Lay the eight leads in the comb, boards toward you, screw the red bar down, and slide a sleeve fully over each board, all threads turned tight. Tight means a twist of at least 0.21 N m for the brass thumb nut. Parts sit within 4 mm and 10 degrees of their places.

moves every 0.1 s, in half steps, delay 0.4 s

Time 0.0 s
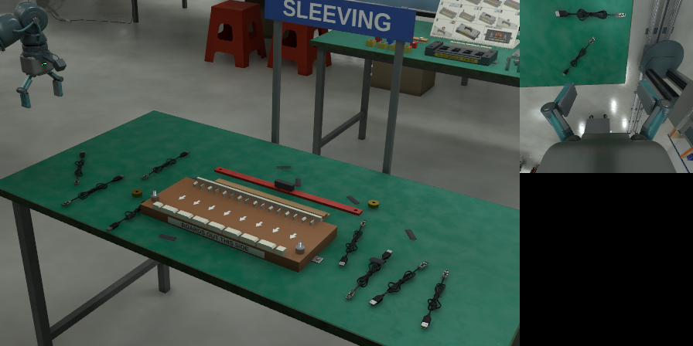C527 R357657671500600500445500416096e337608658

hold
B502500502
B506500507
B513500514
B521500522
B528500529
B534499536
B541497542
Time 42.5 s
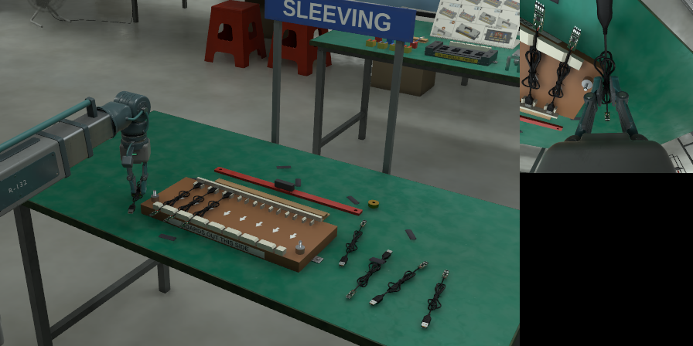C527 R425703637500600500400500491012e412648616

R611500465499352497500
R611500465499352497500
R609500464498352499500
R609500464500352500500
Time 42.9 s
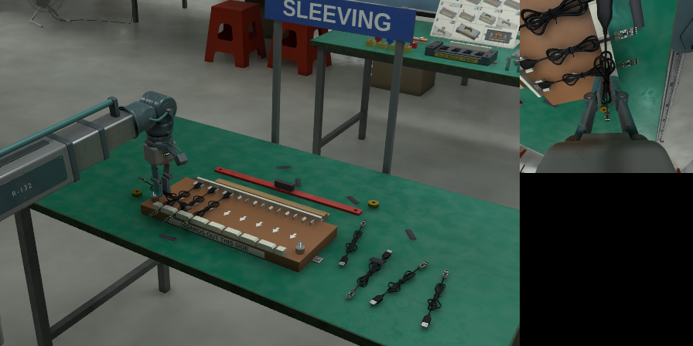C527 R442702631499600500435500424012e426647612

R603504466500358500500
R597510470500368500500
R577522475499396497500
R555532483499424497500
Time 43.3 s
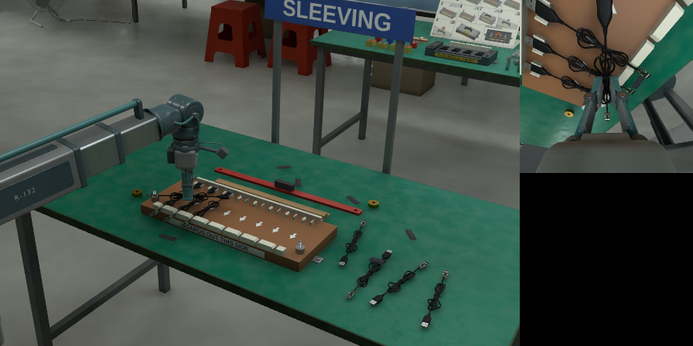C527 R459702626500600500509500400012e442647608

R531540491499456497500
R515542496500478500500
R505538498
R501530498
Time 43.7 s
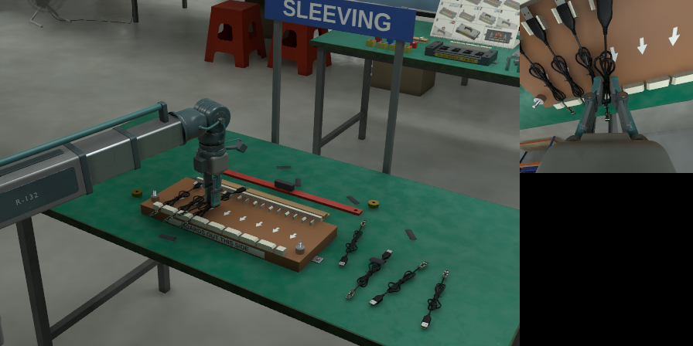C527 R475703621499600500573501431012e456648605

R500518500
hold
hold
hold
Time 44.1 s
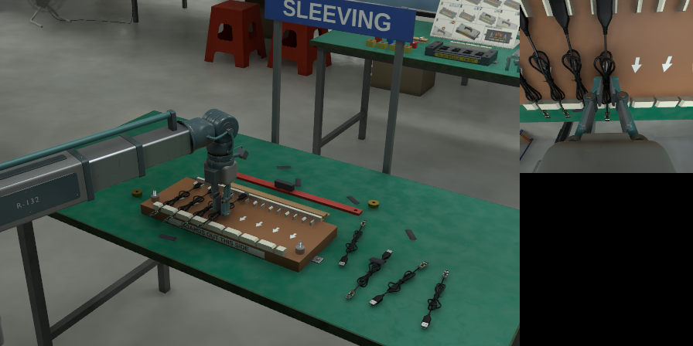C527 R479709620500600500584500446012e459653604

hold
hold
hold
R500502500500500500517
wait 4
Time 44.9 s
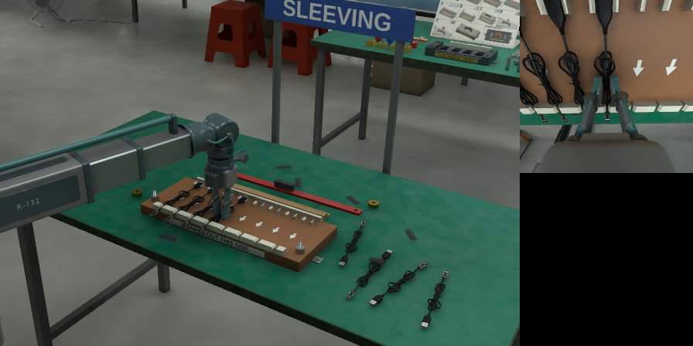C527 R479712620500600500585500447012e459655604

hold
hold
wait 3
R500494500
R500482500
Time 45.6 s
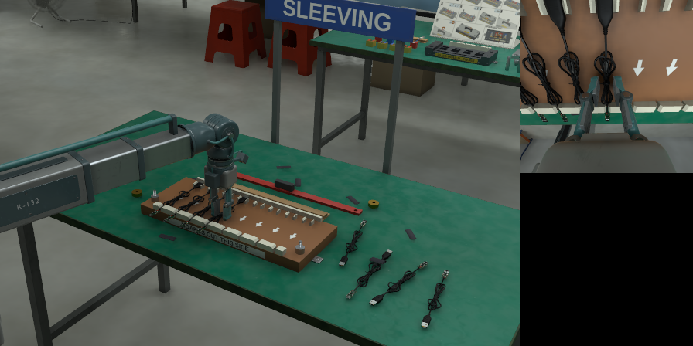C527 R478712620500600500585500447028e459655604

R507470499500506500500
R520462496500520500500
R546462492500546500500
R579470485500578500500
R608480479500608500500
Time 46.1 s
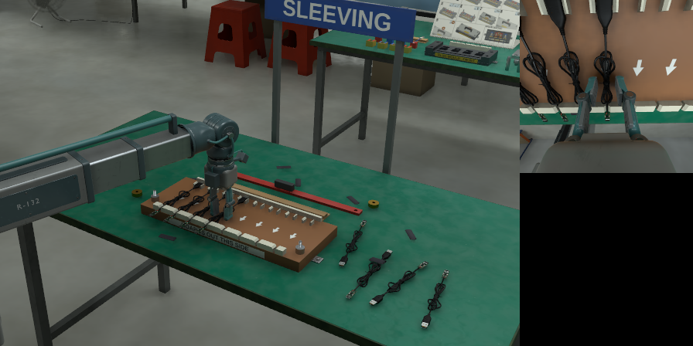C527 R479711620500600500585500447030e459655604

R630490475500628500500
R642496474500640500500
R647498472500646500500
R647500472500648500500
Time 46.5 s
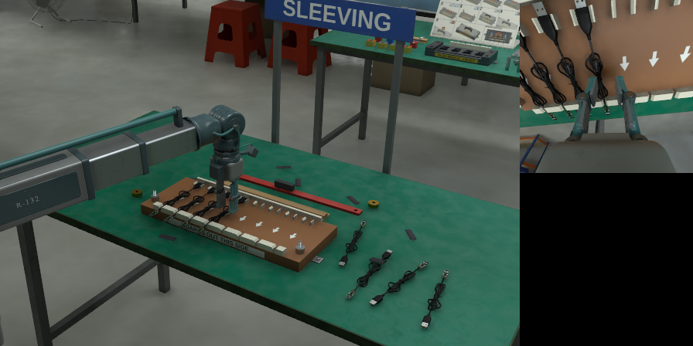C527 R484705619500600500573500431030e464650604

R647500472500650500500
R647500472498650499500
R647500472498650499500
R647500472498650499500
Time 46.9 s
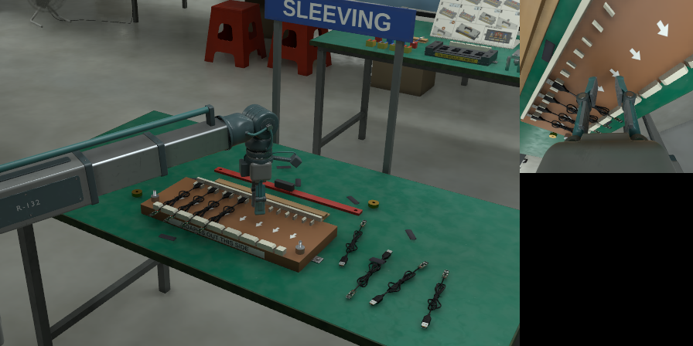C527 R505704615499600500509500400030e484648602

R648500470501650498500
R645504473501646498500
R640508473501640498500
R620520478500620500500
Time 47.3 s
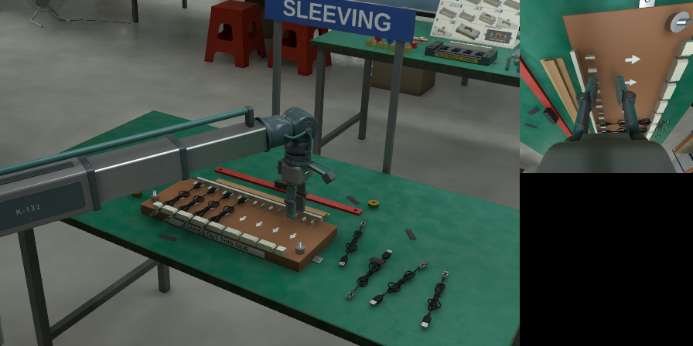C527 R528704611499600500434499425030e507648599

R591534482500592500500
R556538490500560500500
R529528494
R512514497498514499500
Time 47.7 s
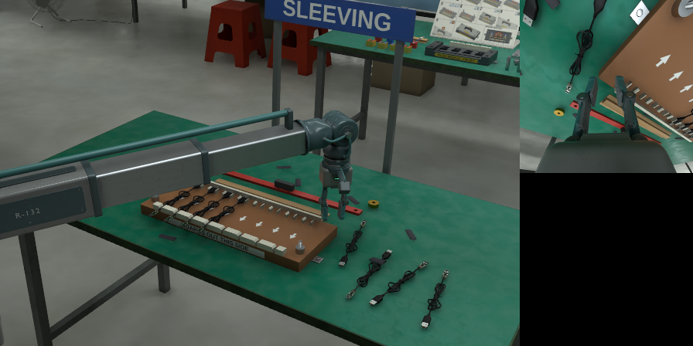C527 R551704607500600500400500494030e529649596

hold
hold
hold
hold
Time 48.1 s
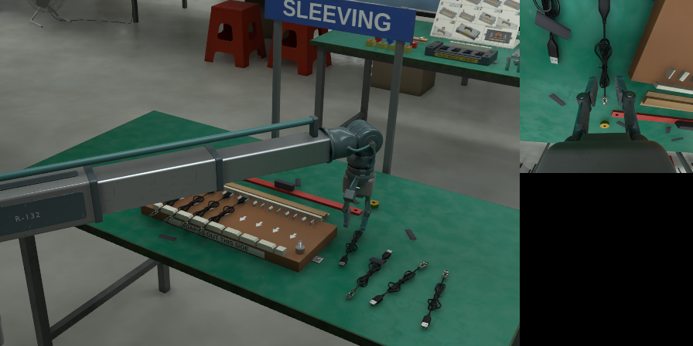C527 R563709604499600500406499535030e540653595

hold
R498508495
R495518491
R493534488500502500500
R493544488
R495544491
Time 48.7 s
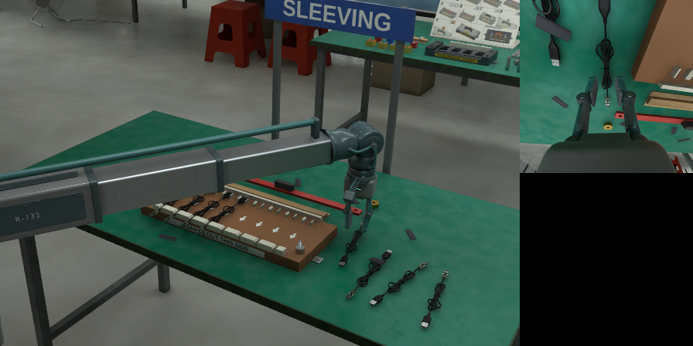C527 R564710604500600500407500537030e541654595

R498536495
R498524499
hold
hold
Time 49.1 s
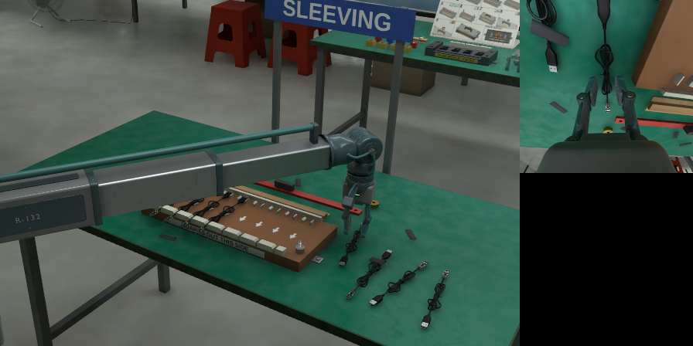C527 R563714603500600500407500538030e540657593

hold
R500500500
hold
hold
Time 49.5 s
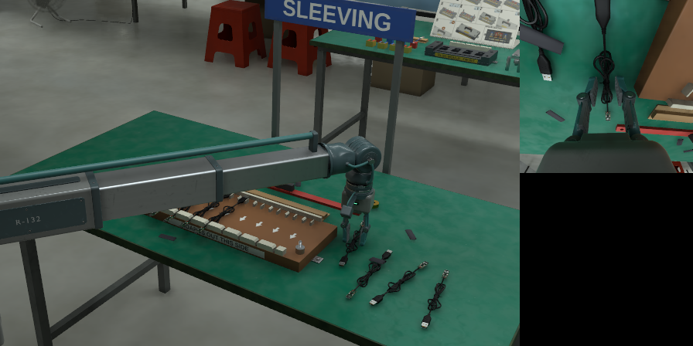C527 R562719602500600500407500538030e539661593

R500500500500500500470
hold
hold
hold
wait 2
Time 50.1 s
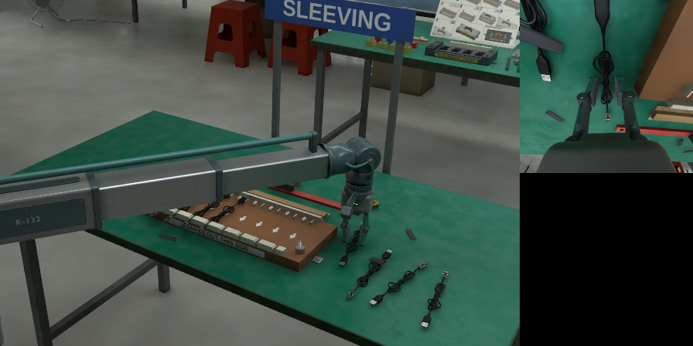C527 R562719602500600500407500538026e539662593

R500494500
R500486500
R496466500500492500500
R483444503500480500500
R460430505500454500500
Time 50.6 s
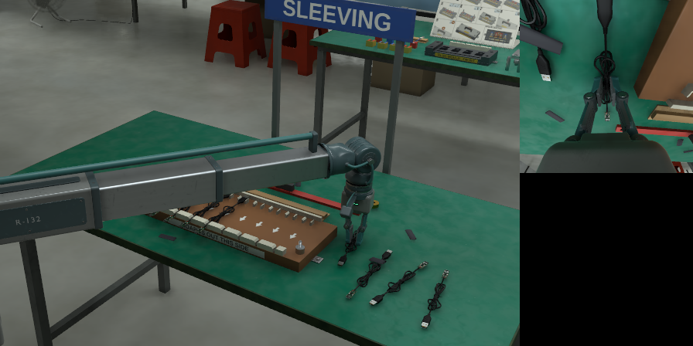C527 R562719602500600500407500538013e539662593

R432430511500422500500
R406440514500392500500
R387456516500372500500
R378472518500360500500
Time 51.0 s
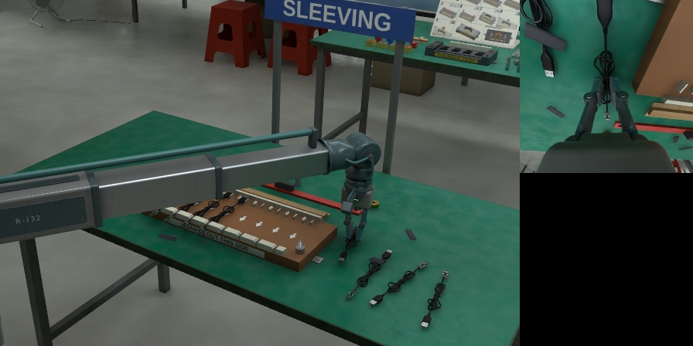C527 R562715602500600500406500535012e539658593

R372484520500354500500
R372494520499350502500
R372498520499350502500
R372500520499350502500
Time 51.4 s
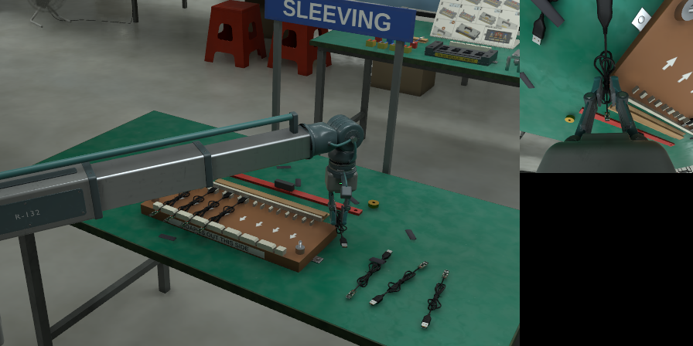C527 R549705604500600500401500486012e526649594

R373500518500350500500
R372500520500350500500
R375500519500350500500
R377502520499354502500
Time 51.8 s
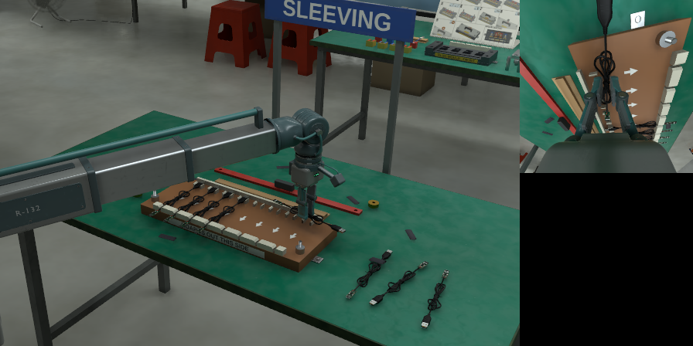C527 R529703607500600500441500419012e507647596

R382506518499360502500
R396512516499378502500
R421520512500406500500
R449528508500438500500
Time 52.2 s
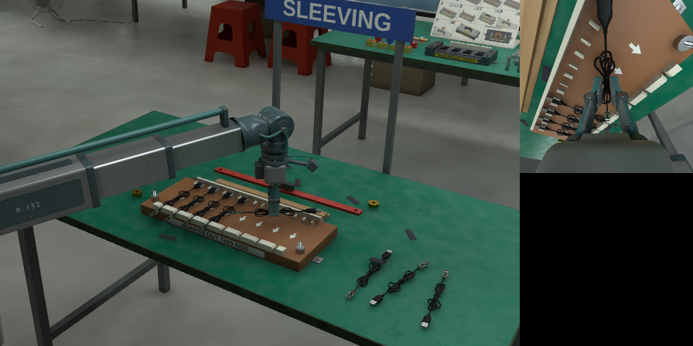C527 R509703610501600500518500402012e488648597

R474538503
R488538501
R497534501
R500522500
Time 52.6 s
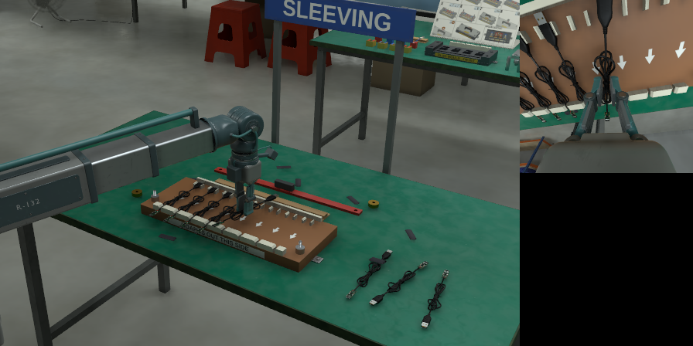C527 R492704613500600500576500435012e472649599

hold
R500506500
hold
hold
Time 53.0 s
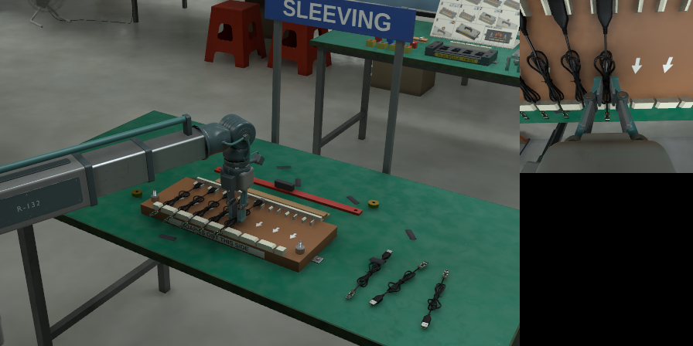C527 R489710613500600500585500447012e468654599

hold
hold
hold
R500502500500500500517
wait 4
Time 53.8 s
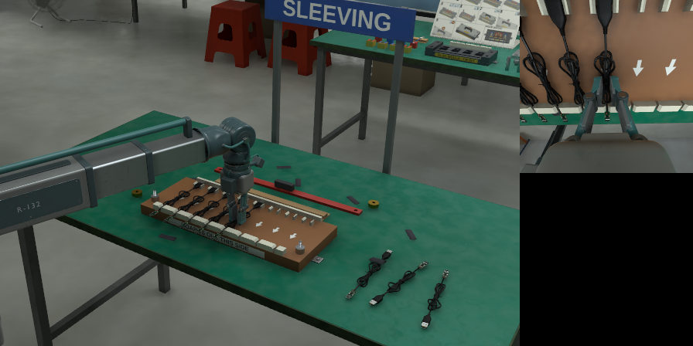C527 R489711613500600500585500447012e468655599

hold
R500494500
R500482500
R506470496500506500500
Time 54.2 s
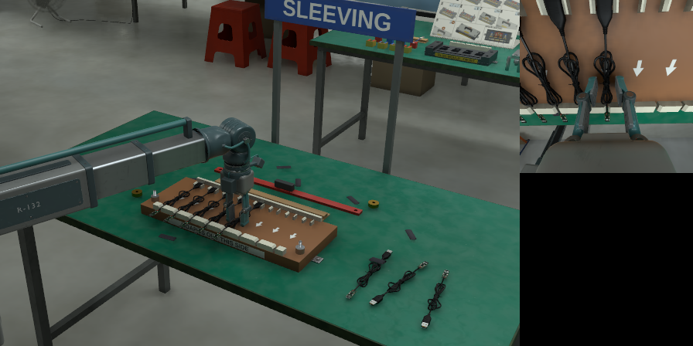C527 R489712613500600500585500447030e468655599

R519460489500520500500
R546460474500546500500
R578464458500578500500
R609472442500606500500
R632484431500628500500
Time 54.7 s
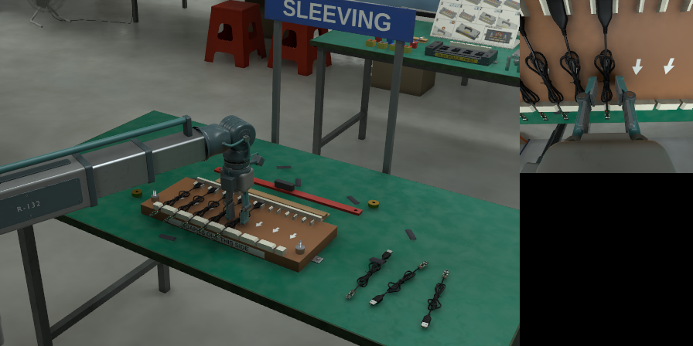C527 R489710613500600500584500446030e469653599

R642492423500640500500
R648496421500646500500
R649498419500648500500
R648500421500648500500
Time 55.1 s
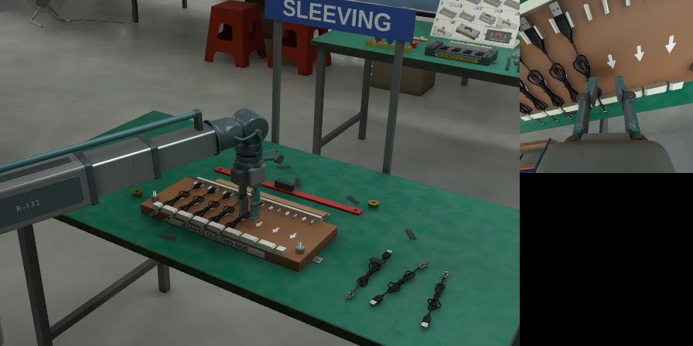C527 R499704608500600500562500421030e478648595

R649500419500648500500
R649500419500648500500
R649500419500648500500
R649500419498648499500
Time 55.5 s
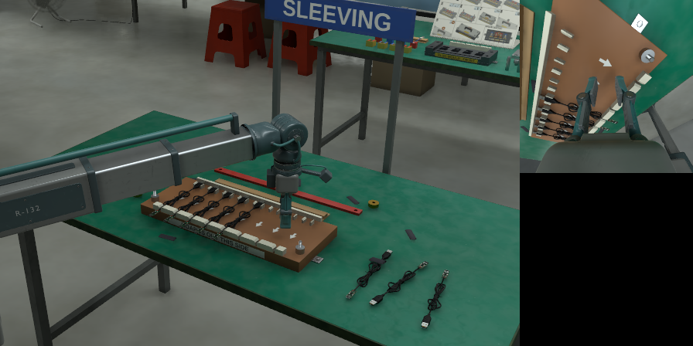C527 R522703596500600500490500401030e499647585

R648502421498648499500
R648502421498648499500
R643508421499646497500
R638514423501640498500
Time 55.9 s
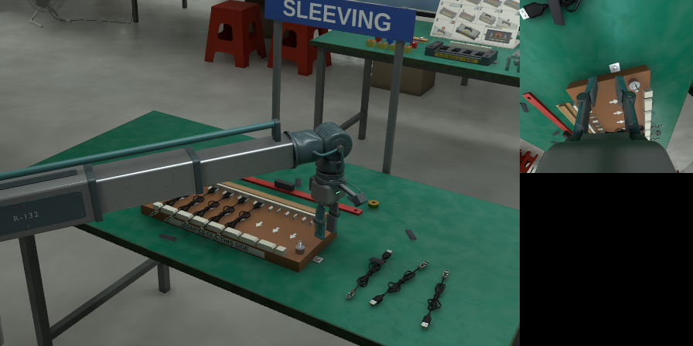C527 R545703583499600500421500438030e522647575

R618528435501620498500
R592540449500592500500
R558542468500560500500
R530530484498532499500
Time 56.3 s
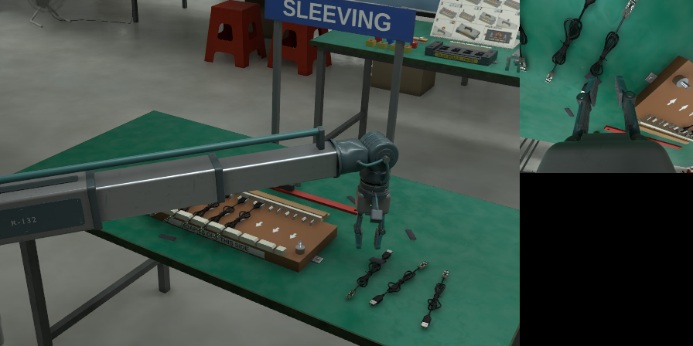C527 R568703571499600500401499513030e544647565

hold
hold
hold
R500500500
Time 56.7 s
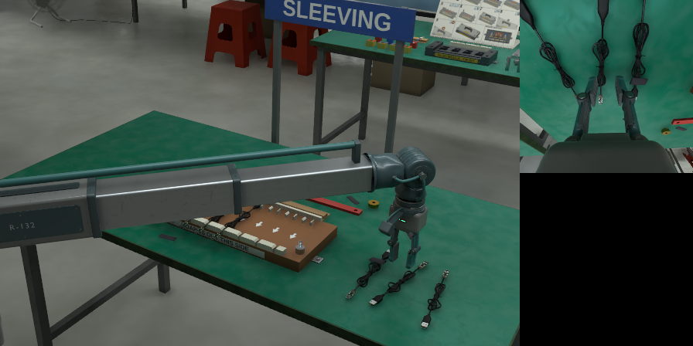C527 R585708562500600501424499565030e560652557

hold
hold
R495508496
R492516494
R489532490
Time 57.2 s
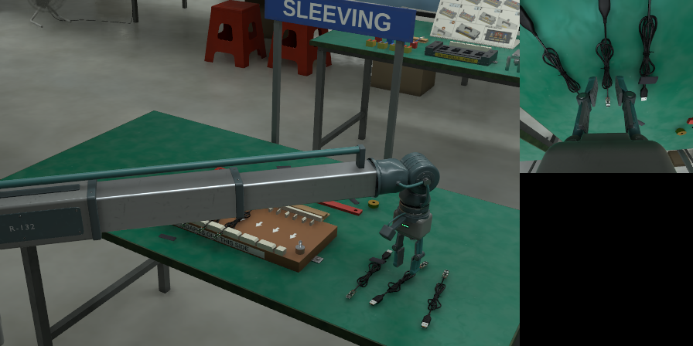C527 R586710561500600500428500569030e562654557

R489544490
R492546494
R495538496
R498524499
hold
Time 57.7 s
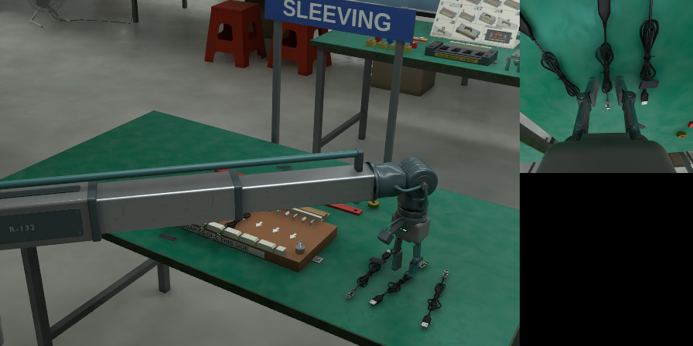C527 R585713560500600500428500569030e561655556

hold
hold
hold
R500500500500502500470
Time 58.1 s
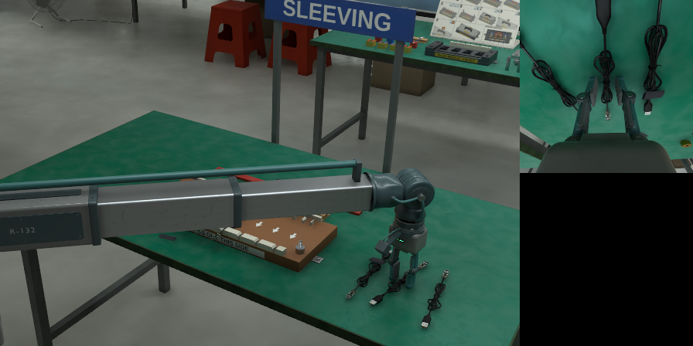C527 R584719560500600500428500569030e560661555

hold
hold
hold
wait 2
R500494500
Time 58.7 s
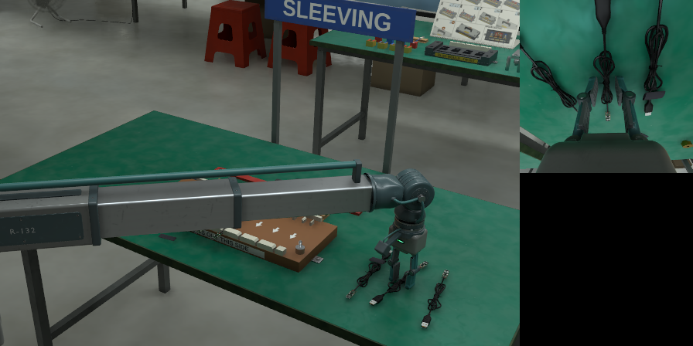C527 R584719560500600500428500569026e560662555

R500486500
R494474504500492500500
R482464509500480500500
R460460523500454500500
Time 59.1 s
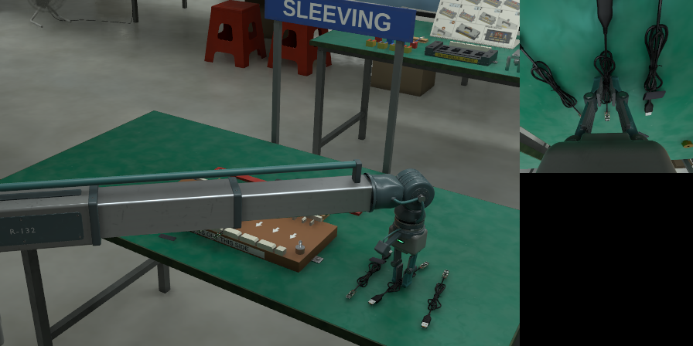C527 R584719560500600500428500570013e560662555

R431458537500422500500
R405460554500392500500
R387462563500372500500
R375468568500360500500
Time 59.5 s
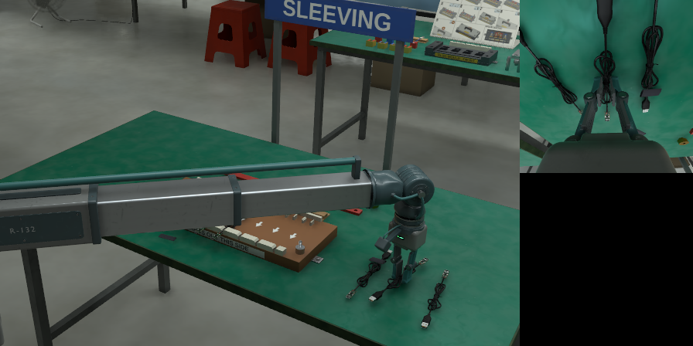C527 R583716560500600500426500567012e559659555

R372472571499356502500
R372476571499352502500
R371478573499352502500
R372482571500352500500
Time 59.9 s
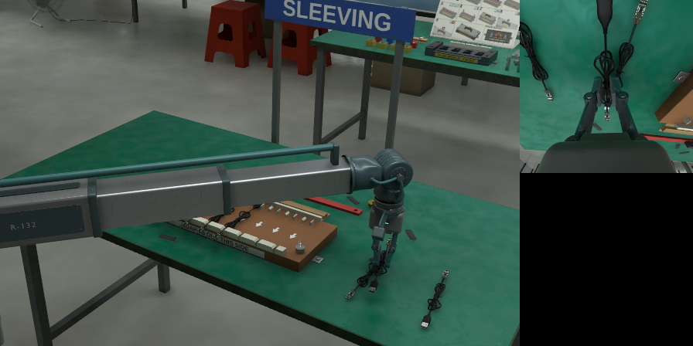C527 R571709567501600500403500524012e546653561

R370486570502352501500
R369490572502352501500
R369496572499350502500
R371500573499350502500
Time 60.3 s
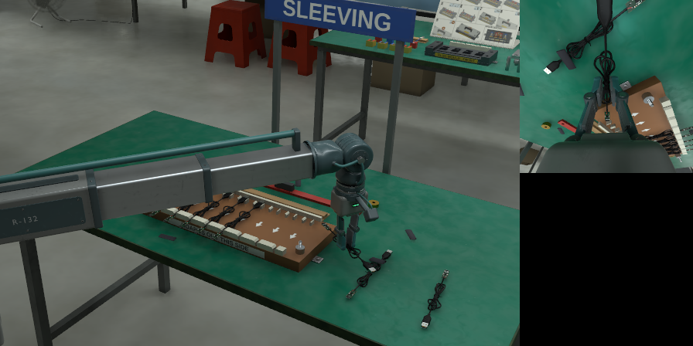C527 R551705578500600500415500448012e527649571

R371504573500350500500
R374508570500356500500
R381510566500362500500
R397512556500380500500
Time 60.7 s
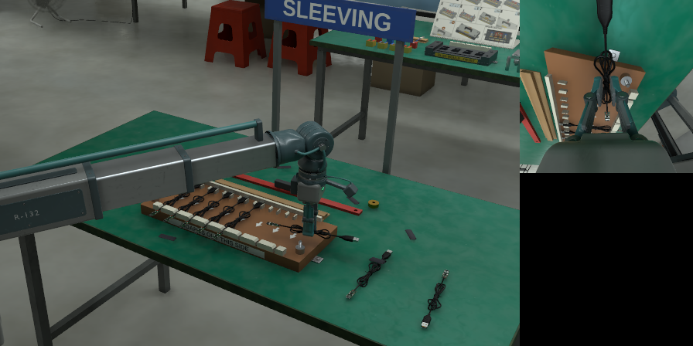C527 R530703589500600500478500402012e507648580

R421514544499408502500
R448520528499440502500
R473530514500468500500
R490534506
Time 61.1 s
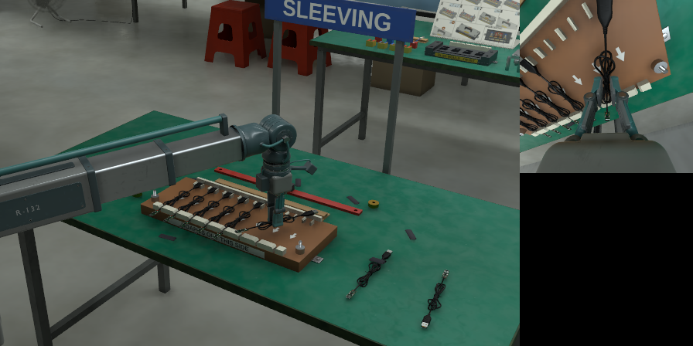C527 R510704600500600500554500416012e488649589

R496532503
R499522502
R500514500
hold
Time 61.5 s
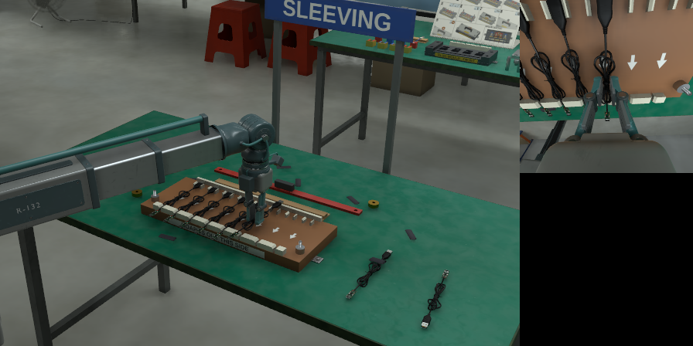C527 R500707606500600499583500445012e479651594

hold
hold
hold
hold
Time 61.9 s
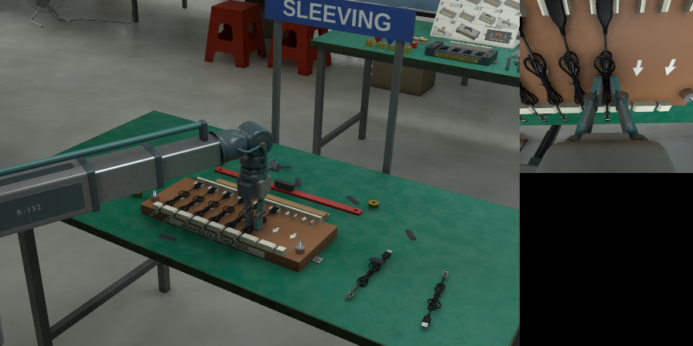C527 R499711606500600500585500447012e478655594

hold
R500502500500500500517
hold
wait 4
R500490500
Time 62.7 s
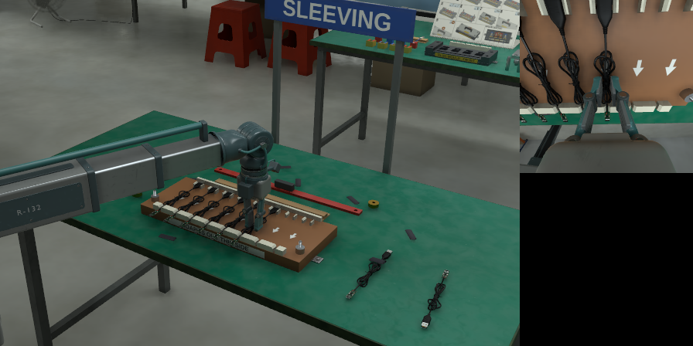C527 R500712606500600500585500447017e478655594

R500470500
R507460495500506500500
R521460488500518500500
R549470473500540500500
R583476454500568500500
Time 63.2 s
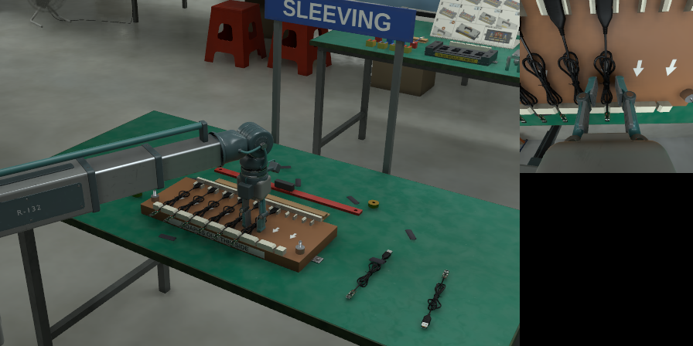C527 R500711606500600500585500447030e478655593

R614482435500596500500
R639486421500616500500
R650488415500628500500
R657492412500632500500
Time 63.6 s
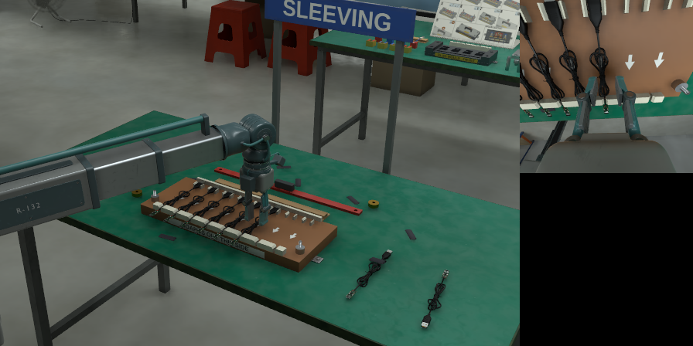C527 R502706605500600500580500440030e480650592

R658494410500634500500
R658498408500634500500
R658502408500634500500
R658506410500636500500
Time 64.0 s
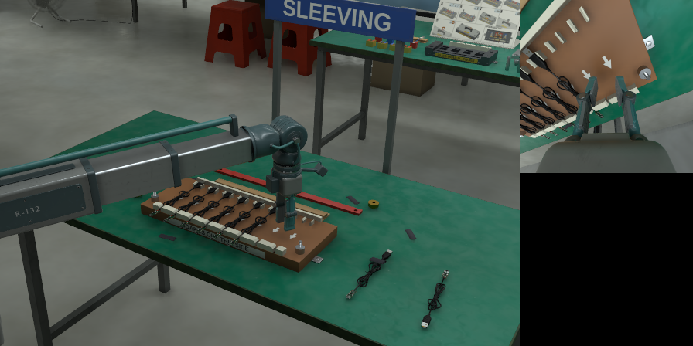C527 R522703594500600500536500407030e499648584

R658510410500636500500
R658512410498636499500
R658514410498634499500
R658516410499634497500
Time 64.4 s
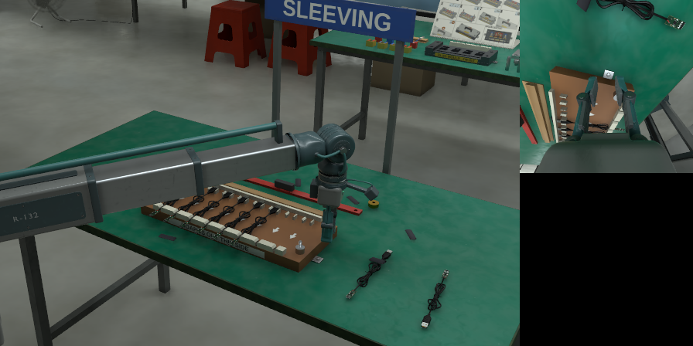C527 R546702580499600500465500406030e523647572

R655518411499632497500
R646520416501626498500
R625522427500608500500
R596526445500582500500
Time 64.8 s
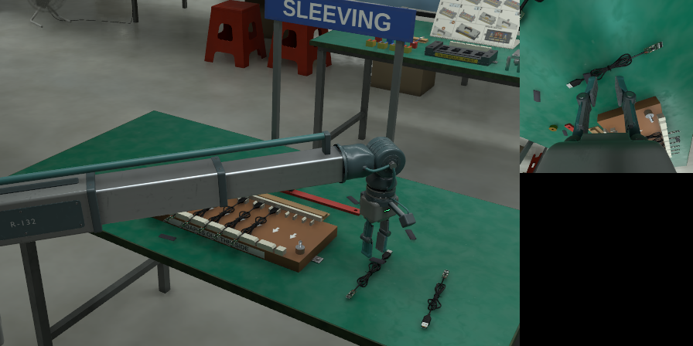C527 R571704566499600500411499454030e547648560

R561522465500554500500
R531516482
hold
hold
